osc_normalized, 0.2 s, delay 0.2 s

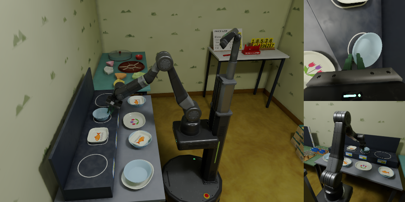R 652 -88 156, 42 -7 -90, 89 -17 43, 13. Base. Camera 439 1198 1055, -7 -84 -54, -100 8 -1

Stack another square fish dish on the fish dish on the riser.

[-0.048, 0.013, 0.094, 0.005, 0.009, 0.000, 0.77, 0.000, 0.000, 0.000]
